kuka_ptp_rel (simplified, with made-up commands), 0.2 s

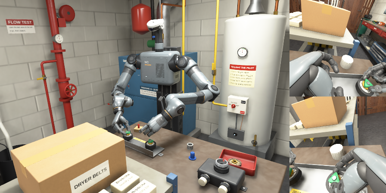R joints 33 18 -47 89 22 -48 89, 626 96 912, 0 74 -67, 97 -16 -17, 9, tips 16 29 123, 25 64 125, 6 44 64, -13 41 58. L joints 17 52 -19 101 74 -46 42, 622 217 947, -1 -74 -67, -99 -7 10, 20, tips 17 -21 108, 26 -71 109, 6 -44 75, -13 -40 66. Torso joints 696. Camera 1458 803 1443, -79 -54 -28, -55 83 -5

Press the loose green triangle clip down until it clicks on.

R: PTP_REL {A1 -0.37, A2 -0.11, A3 -0.09, A4 -0.49, A5 -0.21, A6 0.66, A7 -0.21}
R: GRIP(0.0)
R: SET_middle({middle_x 0.0, middle_y 1.0, middle_z -0.6})
R: SET_ring({ring_x -0.1, ring_y 1.0, ring_z -1.5})
L: PTP_REL {A1 -0.03, A2 0.02, A3 0.00, A4 0.07, A5 -0.05, A6 0.01, A7 0.05}
L: GRIP(20.1)
